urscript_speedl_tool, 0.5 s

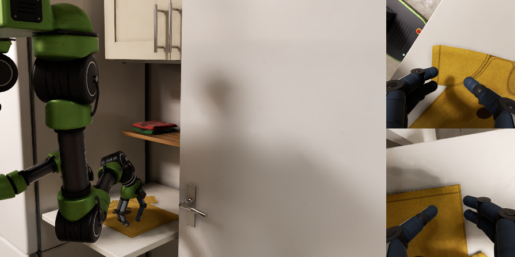R -214 573 1315, 0 100 -1, -70 -1 -71, 37, tips 0 -28 146, 12 27 146, -12 27 146. L -417 562 1427, 4 100 2, 14 -2 99, 38, tips 0 28 145, 12 -27 147, -12 -27 147. Camera 1492, 0 17 99, 100 -2 0

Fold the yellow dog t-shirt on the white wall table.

speedl(in_tool([-0.001, 0.000, 0.000, 0.01, 0.00, -0.07]), a=5) # right
rq_move(179) # right
set_thumb([0.000, 0.000, 0.000]) # right
set_index([0.000, 0.000, 0.000]) # right
set_middle([0.000, 0.000, 0.000]) # right
speedl(in_tool([0.010, -0.019, 0.011, 0.03, 0.04, 0.08]), a=5) # left
rq_move(178) # left
set_thumb([0.000, 0.000, 0.000]) # left
set_index([0.000, 0.000, 0.000]) # left
set_middle([0.000, 0.000, 0.000]) # left
